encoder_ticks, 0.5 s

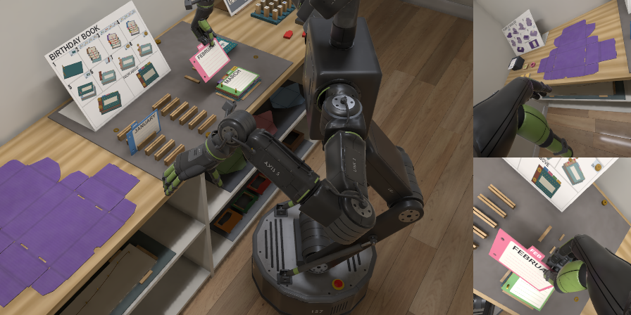R joints 117 71 -113 102 -84 88 -121, 410 -364 987, -46 29 -84, 73 -41 -54, 0, tips 17 42 123, 22 53 125, 5 52 125, -12 51 121, -28 50 109. L joints 90 88 -60 119 85 -83 31, 402 390 1098, 0 -1 -100, -100 0 0, 96, tips 15 12 123, 21 -106 124, 4 -106 125, -13 -107 122, -28 -104 102. Torso joints 396. Base. Camera 274 1145 1990, 2 -69 -73, -100 -2 -2
3379,2861,760,3208,1089,3046,671,0,17,42,123,22,53,125,5,52,125,-12,51,121,-28,50,109,3067,3051,1360,3399,3018,1098,2399,96,15,12,123,21,-106,124,4,-106,125,-13,-107,122,-28,-104,102,396,0,0,2048

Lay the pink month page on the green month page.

3256,2830,690,2971,1319,3148,479,0,19,71,107,20,34,116,5,45,121,-12,50,120,-28,50,109,3068,3050,1362,3398,3019,1096,2398,96,15,12,123,21,-106,124,4,-106,125,-13,-107,122,-28,-104,102,395,0,0,2048
